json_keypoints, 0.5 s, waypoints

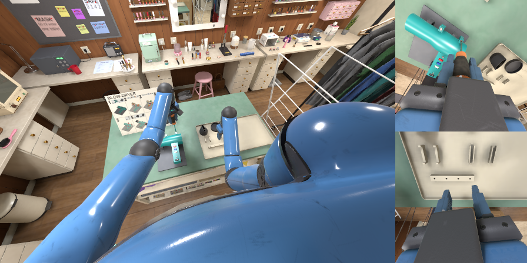R 441 -370 122, 0 0 -100, 0 -100 0, 42. L 627 -108 220, 0 0 -100, 21 -98 0, 30. Base. Camera 94 -30 860, 50 -23 -83, -42 -91 0
{"right": {"points": [440.5, -370.1, 241.8, 440.5, -339.0, 121.7, 440.6, -401.5, 121.8]}, "left": {"points": [626.9, -107.3, 340.3, 632.0, -132.1, 220.3, 621.7, -83.2, 220.2]}, "base": [0.0, 0.0, 0.000]}

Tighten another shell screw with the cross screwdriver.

{"right": {"points": [440.6, -370.2, 241.9, 440.7, -338.5, 122.1, 440.9, -401.0, 121.8]}, "left": {"points": [626.8, -111.2, 338.9, 618.7, -117.7, 218.9, 634.5, -104.8, 218.8]}, "base": [0.2, 0.1, 0.000]}
